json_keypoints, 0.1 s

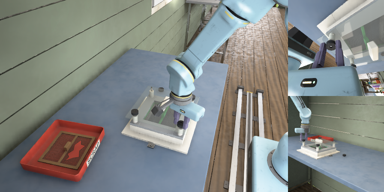R 437 8 98, 0 1 -100, 94 -35 0, 25. Base. Camera 337 546 585, 31 -75 -58, -92 -38 0
{"arm": {"points": [437.6, 7.2, 218.3, 416.4, 16.1, 98.4, 458.5, 0.3, 98.2]}, "base": [0.0, 0.0, 0.000]}

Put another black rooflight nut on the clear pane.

{"arm": {"points": [435.4, 2.2, 218.3, 428.3, 11.2, 98.4, 441.4, -4.2, 98.2]}, "base": [0.0, -0.1, 0.000]}
